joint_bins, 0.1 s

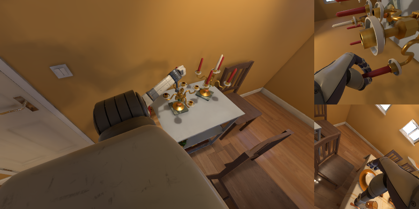R joints 56 77 -29 120 -105 86 -146, 485 -366 1315, 2 1 -100, 100 3 2, 96, tips 15 -12 123, 21 106 124, 4 106 125, -13 107 122, -28 104 102. L joints 6 39 19 82 -3 -41 -31, 528 713 1079, 7 88 -48, -100 7 -2, 11, tips 13 -33 124, 24 -58 125, 9 -60 125, -10 -43 56, -22 -42 51. Torso joints 894. Base. Head 66 50. Camera 79 68 1602, 26 59 -76, 92 -40 0

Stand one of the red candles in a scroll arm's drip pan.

128 128 128 128 128 128 128 255 128 128 128 128 128 128 128 128 128 128 128 128 128 128 128 128 128 128 127 128 129 128 0 128 128 128 128 128 128 128 129 127 128 128 128 128 128 128 128 128 128 128 128 128
